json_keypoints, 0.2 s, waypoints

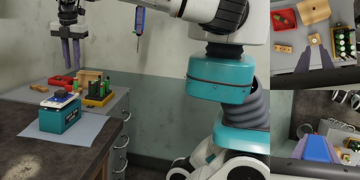R 448 -272 258, 0 0 -100, -25 97 0, 42. L 582 66 122, 3 -18 -98, -99 -17 0, 27. Base. Camera -1 836 329, 36 -89 -29, -92 -40 7
{"right": {"points": [447.9, -272.5, 377.8, 455.7, -302.1, 257.8, 440.4, -242.2, 257.9]}, "left": {"points": [577.9, 87.6, 240.3, 558.4, 62.5, 122.2, 604.7, 70.3, 122.3]}, "base": [0.0, 0.0, 0.000]}

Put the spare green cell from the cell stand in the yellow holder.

{"right": {"points": [447.7, -272.4, 378.9, 454.4, -297.3, 258.9, 441.5, -246.9, 259.0]}, "left": {"points": [578.2, 82.2, 230.3, 551.3, 55.9, 112.2, 612.4, 66.2, 112.3]}}
